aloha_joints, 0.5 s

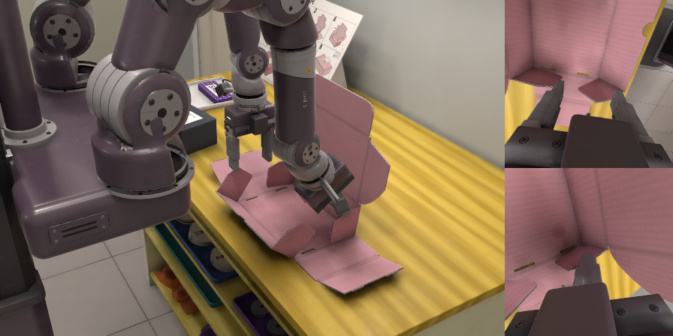R joints -10 25 68 83 0 -31 -81, 464 -117 85, 57 10 -81, 82 -1 57, 0. L joints -17 36 27 107 3 9 -76, 378 92 115, 0 -1 -100, -100 -1 0, 70. Torso joints 789. Base. Camera -151 -862 737, 42 75 -51, 87 -49 -1
[-0.291, 0.635, 0.468, 1.872, 0.059, 0.161, -1.327, 0.74, -0.177, 0.430, 1.184, 1.447, 0.001, -0.541, -1.416, 0.00, 0.789, 0.000, 0.000, 0.000]

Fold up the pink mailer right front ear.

[-0.232, 0.703, 0.501, 1.833, 0.053, 0.107, -1.380, 0.74, -0.178, 0.439, 1.183, 1.441, 0.002, -0.536, -1.416, 0.00, 0.788, 0.000, 0.000, 0.000]
